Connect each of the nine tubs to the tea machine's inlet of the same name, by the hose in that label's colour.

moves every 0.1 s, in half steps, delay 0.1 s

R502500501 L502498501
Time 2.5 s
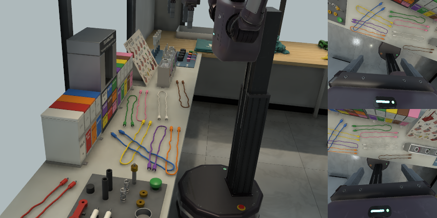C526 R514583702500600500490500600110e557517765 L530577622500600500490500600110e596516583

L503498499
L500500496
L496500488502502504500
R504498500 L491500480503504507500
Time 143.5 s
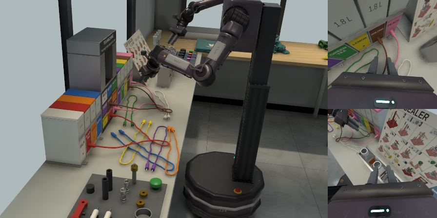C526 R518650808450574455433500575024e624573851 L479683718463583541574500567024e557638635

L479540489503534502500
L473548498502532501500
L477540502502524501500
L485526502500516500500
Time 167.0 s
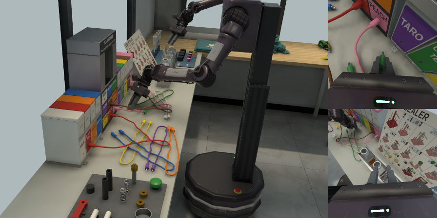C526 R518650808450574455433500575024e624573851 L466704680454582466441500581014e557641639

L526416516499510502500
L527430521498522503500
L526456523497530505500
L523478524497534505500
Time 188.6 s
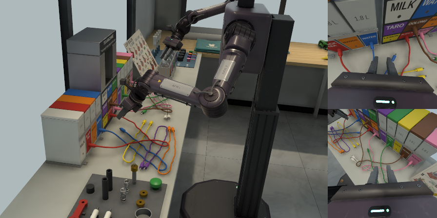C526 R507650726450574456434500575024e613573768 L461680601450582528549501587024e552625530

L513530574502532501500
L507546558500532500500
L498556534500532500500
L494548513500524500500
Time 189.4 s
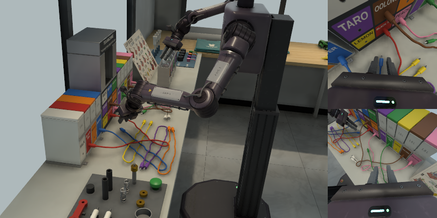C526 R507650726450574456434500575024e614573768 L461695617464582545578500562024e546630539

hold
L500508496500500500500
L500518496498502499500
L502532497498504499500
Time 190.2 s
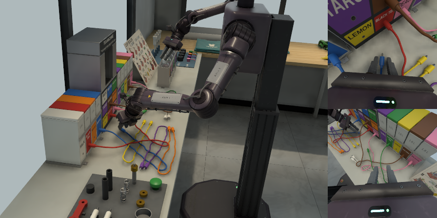C526 R507650726450574456434500575024e614573768 L461704617465582545580500560024e546632542

L504514498
hold
L501500498
hold
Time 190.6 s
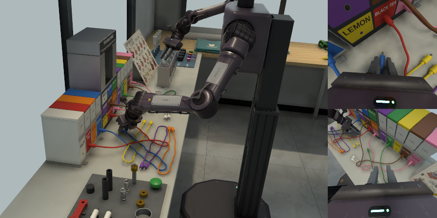C526 R507650726450574456434500575024e614573768 L462707617466582545580500560024e546633543

hold
L501500498500500500476
hold
hold
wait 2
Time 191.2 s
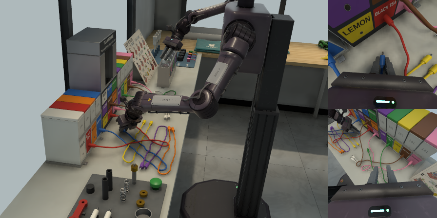C526 R507650726450574456434500575024e613573768 L462707617466582545580500560015e546633543

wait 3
L503482495
L508458491
L514428490500496500500
L517406492500492500500
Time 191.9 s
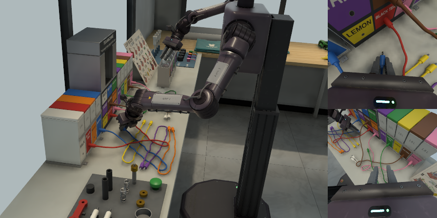C526 R507650726450574456434500575024e613573768 L462703616466582545580500560014e547632541

L518400509502482501500
L517404529503472502500
L517414545503468502500
L512424552504464505500
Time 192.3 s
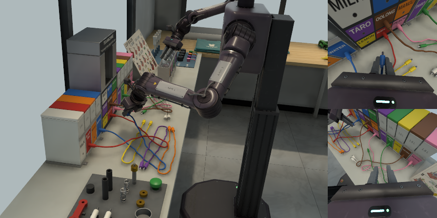C526 R507650726450574456434500575024e614573768 L466683618459581541571500571014e548629536

L512432552504462505500e475516541
L510438548502464504500
L500448545502464504500
L490464539502464504500
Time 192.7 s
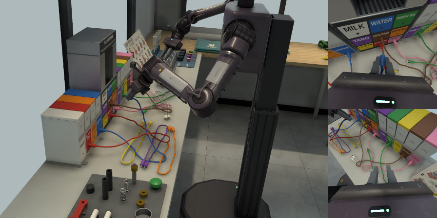C526 R507650726450574456434500575024e613573768 L468667629447579530549500587014e544632544

L472494527501464503500
L456518518502464501500
L457526509502472501500
L468522502500482500500
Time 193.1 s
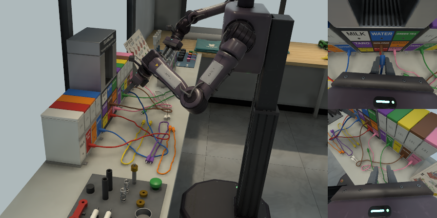C526 R507650726450574456434500575024e613573768 L462665636439578515523500597014e538636557

L485512498
hold
hold
L501498498
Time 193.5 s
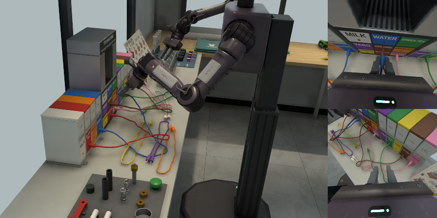C526 R507650726450574456434500575024e614573768 L457669637438578510515500599014e536635559

L498498499
L486498503501498503500
L474498508
L471498505
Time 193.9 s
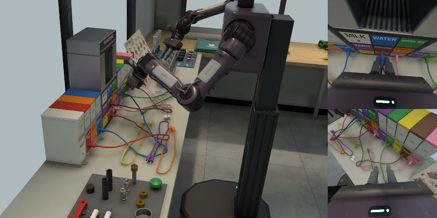C526 R507650726450574456434500575024e614573768 L456669637437577509515500599014e535634559

L475496503
L477498502
L477498502
L478498501e481484505
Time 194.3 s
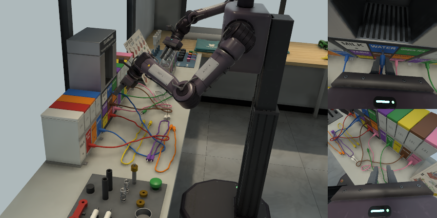C526 R507650726450574456434500575024e614573768 L450668639437577509515500599014e531632561

L476498504502500504500e480482502
L469496504501500506500
L465496504503500507500
L469496504
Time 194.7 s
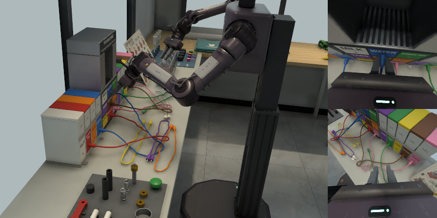C526 R508650726450574456434500575024e613574768 L447669639436577509515501599014e529630562

L470496503
hold
hold
L488498500502498504500
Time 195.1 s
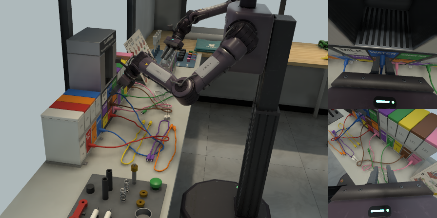C526 R508649726449574456434500575024e613574768 L446669639437577509515501599014e528630563

L501498498503498502500
L506498499
L506498499502500501500
hold
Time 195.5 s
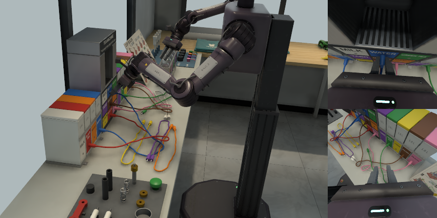C526 R506650726450574456434500575024e613574768 L446669639437577509515500599014e529631562

L503498499
L503498499500500500510
hold
hold
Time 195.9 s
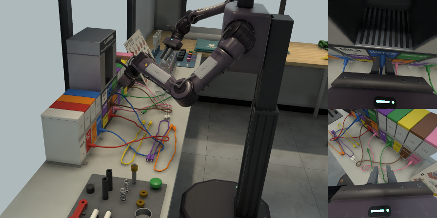C526 R507650726450574456434500575024e614573768 L446669639437577509515500599014e529631562

hold
hold
hold
hold
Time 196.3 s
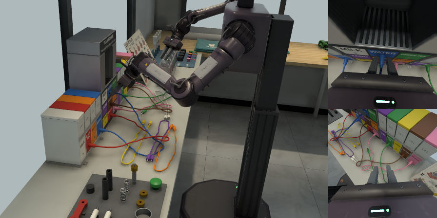C526 R507650726450574456434500575024e614573768 L447668639437577509515500599024e529631562

hold
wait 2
L503500495
hold
hold
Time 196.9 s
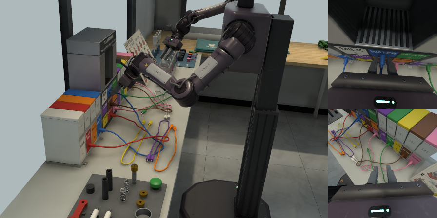C526 R507650726450574456434500575024e614573768 L447669639437577509515500599024e529631562

L503498499
hold
L504496498
L513486494
L526470492
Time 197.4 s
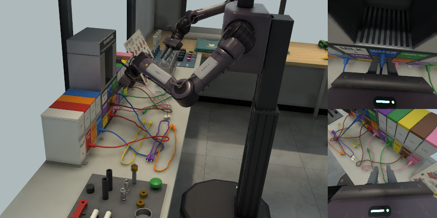C526 R507650726450574456434500575024e614573768 L447668639437577509515500599024e530631562

L546448493500504500500
L561432493500512500500e531536531
L564436492500522500500e536542541
L558450493500530500500e537538544
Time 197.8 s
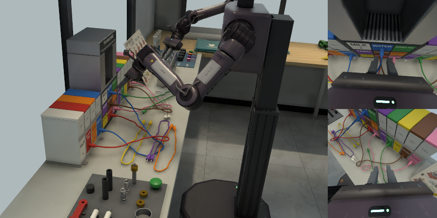C526 R507650726450574456434500575024e614573768 L458656638437577514521500598024e535637565

L550472495500534500500e526524511
L542492497500536500500e512500465
L537504497499536502500e507488439
L535506500502536501500e507482431
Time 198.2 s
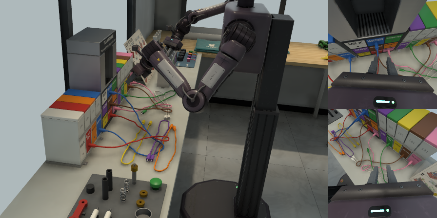C526 R507650726450574456434500575024e613573768 L468652637442576530546500589024e541641566

L532506501502536501500e507478436
L527504502502536501500e504474444
L524504503502536501500e498470450
L522504502502536501500e496470457
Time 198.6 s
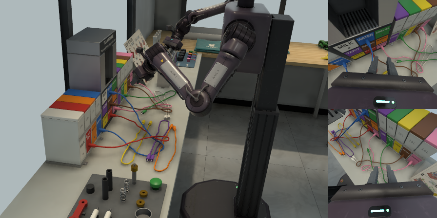C526 R507650726450574456434500575024e613573768 L474653638452575545568500573024e543637552

L519504500502536501500e497478470
L519504500501538498500e494476475
L519502500501538498500e490472475
L520502498502536501500e490476482
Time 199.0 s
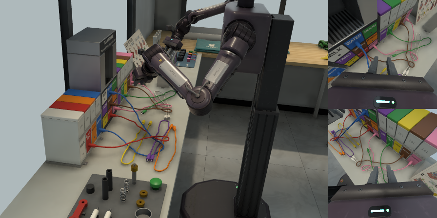C526 R507650726450574456434500575024e614573768 L478654639466575557586500551024e542631544

L522504499502536501500e488478485
L522504499500536500500e484474488
L520512498500536500500e485480493
L520522498502536501500e486482496
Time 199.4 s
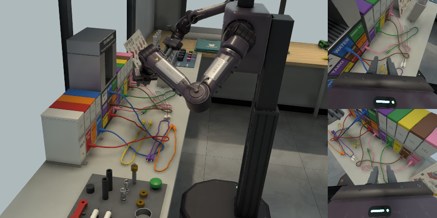C526 R507650726450574456434500575024e614573768 L482656639483575564597500526024e540625540

L517548499500534500500e487488499
L515574498500532500500e490500508
L511592497501528498500
L508602498500520500500
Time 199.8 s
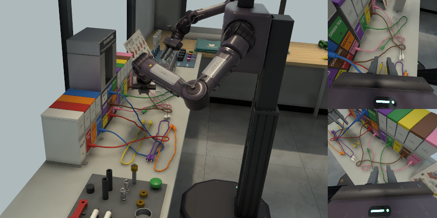C526 R507650726450574456434500575024e614573768 L486668639500574567600500500024e537623539

L507604497500516500500
L507596497500514500500
L504574498500512500500e497522531
L503548499501508503500
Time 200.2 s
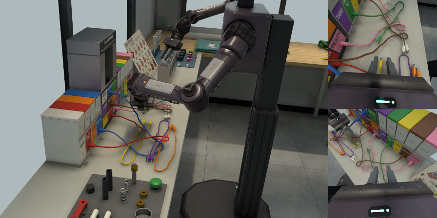C526 R507650726450574456434500575024e614573768 L487690639509574567599499488024e537628545

L504522498
L502506497
hold
hold
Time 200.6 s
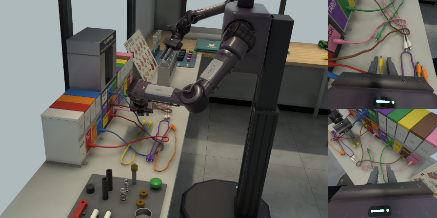C526 R507650726450574456434500575024e614573768 L487695639510574567599500485024e537630547

hold
hold
hold
L500496500
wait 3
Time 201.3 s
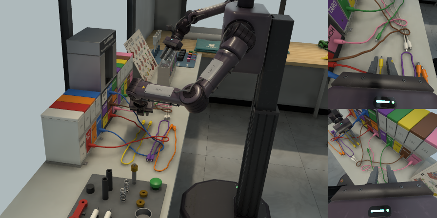C526 R507650726450574456434500575024e614573768 L486695639510574566599500485024e537630547

L503508499
L502520501498500499500
L502534501
L499540502
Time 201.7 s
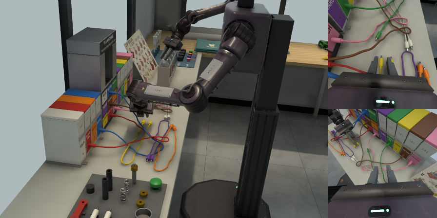C526 R507650726450574456434500575024e614573768 L486698639510575566599500485024e537630548

L500540500
L501534498
L502524497
L502514497
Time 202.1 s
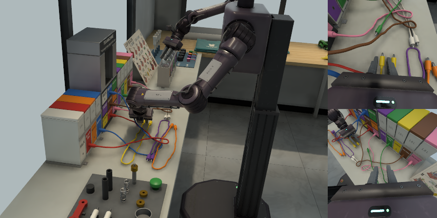C526 R507650726450574456434500575024e614573768 L486706639510575566599500485024e537632552

L501506498
L503504499
hold
hold
L503504499501500498476
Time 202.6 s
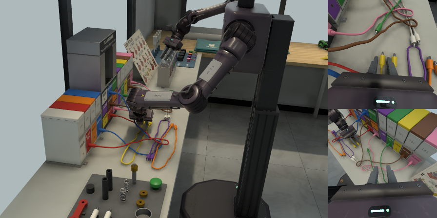C526 R507650726450574456434500575024e613573768 L486707639510574566599500485024e537633552

hold
hold
L503504499498500499500
hold
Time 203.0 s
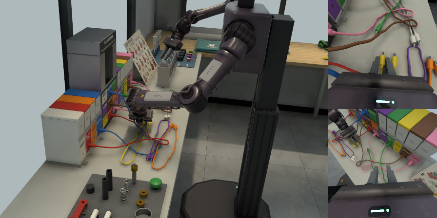C526 R507650726450574456434500575024e613573768 L486707639510574566599500485015e537633552

hold
hold
hold
L505484496500498500500
L504460490500492500500
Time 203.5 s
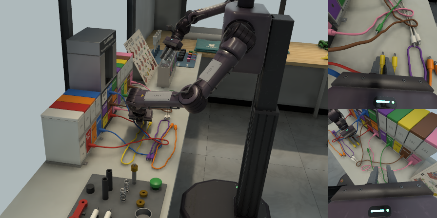C526 R507650726450574456434500575024e614573768 L486707639510574566599500486014e537633552

L500430481500482500500
L504416474501474498500
L501426472500468500500
L496446472500464500500
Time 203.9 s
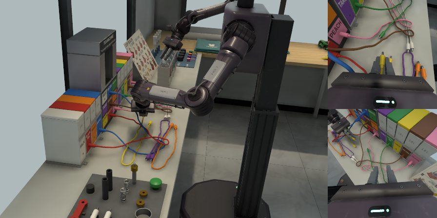C526 R507650726450574456434500575024e614573768 L486692635499575567600500501014e542631543

L493460472502462501500
L491468473502462501500
L489474472500464500500
L489480472500464500500
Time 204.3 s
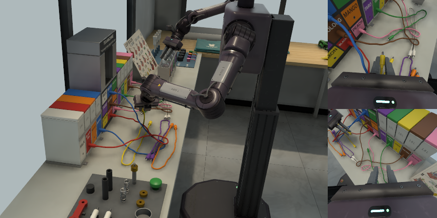C526 R507650726450574456434500575024e614573768 L484684629481574564596500530014e551628534

L485486472500462500500
L480490471500462500500
L479494473500462500500
L476496471500462500500
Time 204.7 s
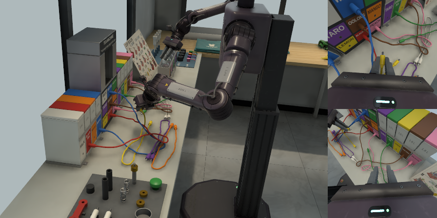C526 R507650726450574456434500575024e614573768 L480681624463574556583499555014e557627530

L476498471500462500500
L476500471499462502500
L476500471499462502500
L476502471500462500500
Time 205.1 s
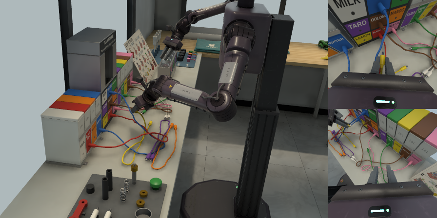C526 R507650726450574456434500575024e613573768 L474681618449574543564499577014e560628529

L474506474500462500500
L471514482500462500500
L466524491499462502500
L461536502499464502500
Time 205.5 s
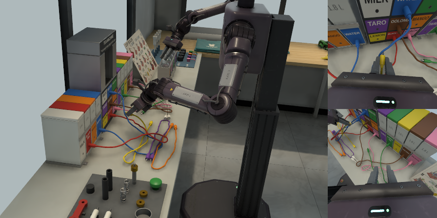C526 R507650726450574456434500575024e613573768 L468683613439574527539499592014e562632532

L453554511500466500500
L447564517500470500500
L457556516499482502500
L471542508
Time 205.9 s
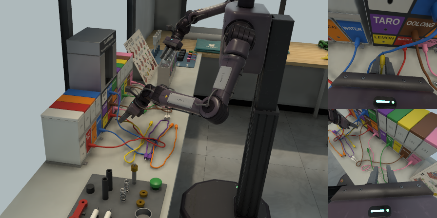C526 R507650726450574456434500575024e613574768 L457695617434574512517499599014e557640544

L488524497
L498512492
hold
hold
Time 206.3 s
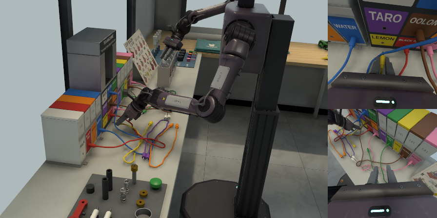C526 R507650726450574456434500575024e613574768 L455699618433574511515500599014e554641548

L504504493498500492500
L511500490498500485500e496502510
L517494487496500476500
L524488484495500471500
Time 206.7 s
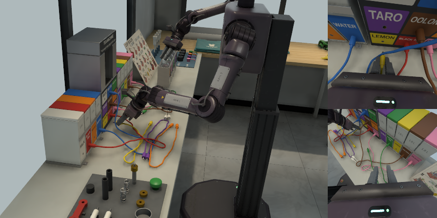C526 R507650726450574456434500575024e613573768 L456698618439578510515500599014e554641549

L528482485493498465500
L529470483493498463500
L529460480493500465500
L527454479494500468500
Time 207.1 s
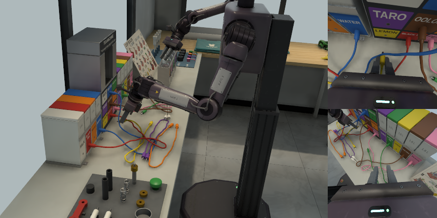C526 R507650726450574456434500575024e613573768 L461693615460591506514500599014e555648562

L519460484496500476500
L516474489498502485500
L511486490498502492500
hold
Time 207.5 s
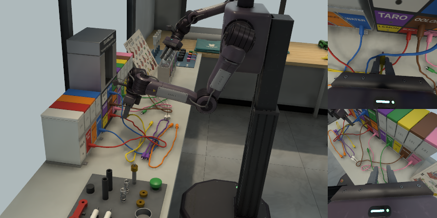C526 R507650726450574456434500575024e613573768 L465686613475597504515500599014e555651589

hold
hold
hold
hold
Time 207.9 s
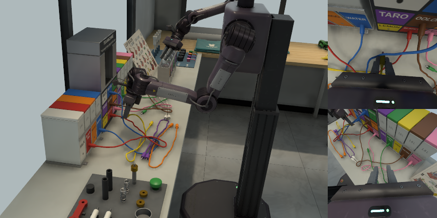C526 R507650726450574456434500575024e613573768 L465686612475597504515500599014e555650591

hold
hold
hold
L501498498e508504498
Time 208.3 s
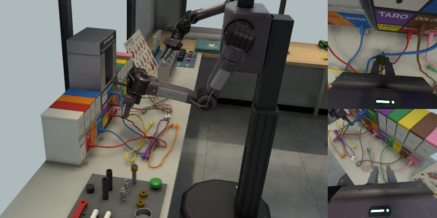C526 R507650726450574456434500575024e614573768 L465686612475597504515500599014e555650591

Le518508494
L503498499500500500500e520508491
Le517504487
Le515504488
